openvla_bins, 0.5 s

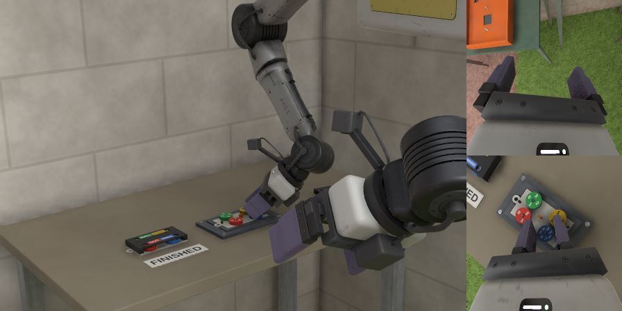R 44 110 1493, -71 64 30, 14 -29 95, 33. L 92 98 727, -56 49 66, 82 21 54, 94. Base. Camera 566, -3 -96 -28

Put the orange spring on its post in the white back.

145 100 128 127 109 123 89 128 128 128 128 128 128 255 128 128 128
